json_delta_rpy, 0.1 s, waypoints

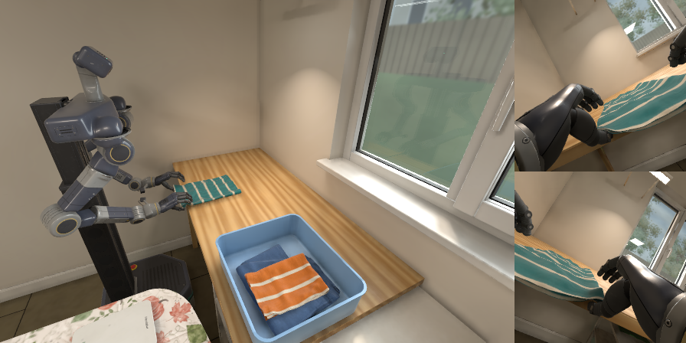R 300 -80 825, 78 17 -60, 61 0 79, 55, tips 15 11 124, 21 82 126, 4 81 125, -13 81 122, -28 79 109. L 299 118 829, 78 -18 -60, -61 0 -79, 54, tips 15 -11 124, 21 -79 125, 4 -81 125, -13 -81 121, -27 -82 109. Base. Camera 213 -1161 1542, 37 81 -46, 91 -42 0

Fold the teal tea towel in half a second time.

{"right": {"position": {"x": 0.2, "y": -0.8, "z": -0.7}, "rotation": {"roll": -0.2, "pitch": 1.0, "yaw": 0.0}, "grip": 0.53, "thumb": {"thumb_x": 0.3, "thumb_y": 2.7, "thumb_z": 0.0}, "index": {"index_x": 0.0, "index_y": -2.8, "index_z": 0.0}, "middle": {"middle_x": 0.0, "middle_y": -3.3, "middle_z": 0.0}, "ring": {"ring_x": 0.0, "ring_y": -3.3, "ring_z": 0.0}, "little": {"little_x": 0.0, "little_y": -3.1, "little_z": 0.0}}, "left": {"position": {"x": -0.2, "y": 0.0, "z": -1.5}, "rotation": {"roll": 0.1, "pitch": 0.9, "yaw": 0.0}, "grip": 0.51, "thumb": {"thumb_x": 0.0, "thumb_y": -2.0, "thumb_z": 0.0}, "index": {"index_x": 0.0, "index_y": 3.0, "index_z": 0.0}, "middle": {"middle_x": 0.0, "middle_y": 3.3, "middle_z": 0.0}, "ring": {"ring_x": 0.0, "ring_y": 3.3, "ring_z": 0.0}, "little": {"little_x": 0.1, "little_y": 3.2, "little_z": -0.2}}, "base": {"forward": 0.1, "left": -0.4, "turn_left": 0.0}}
